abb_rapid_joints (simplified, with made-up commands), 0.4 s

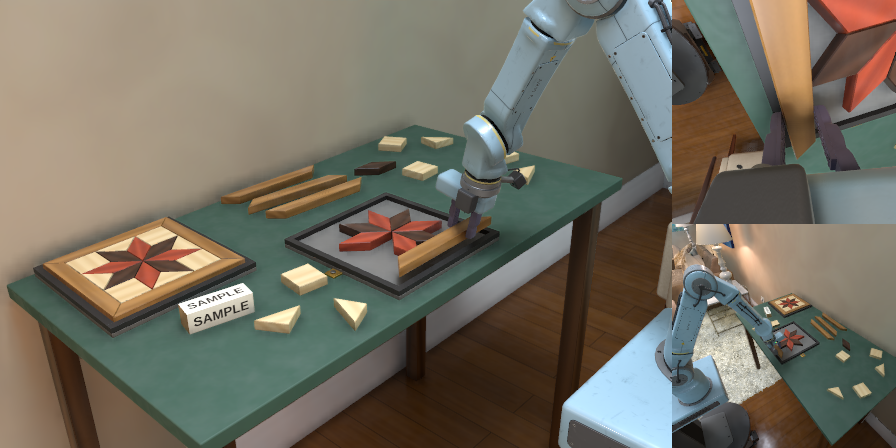R joints 2 29 -4 123 5 18 -109, 518 -38 52, 21 0 -98, 98 0 21, 30. Torso joints 462. Base. Camera -182 957 659, 65 -62 -44, -70 -71 -4
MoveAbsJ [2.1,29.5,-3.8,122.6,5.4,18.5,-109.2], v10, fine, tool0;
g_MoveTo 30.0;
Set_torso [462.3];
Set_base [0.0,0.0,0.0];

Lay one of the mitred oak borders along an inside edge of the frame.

MoveAbsJ [-0.2,30.1,-5.9,122.7,4.5,17.7,-107.6], v30, fine, tool0;
g_MoveTo 21.7;
Set_base [-0.1,0.0,0.0];
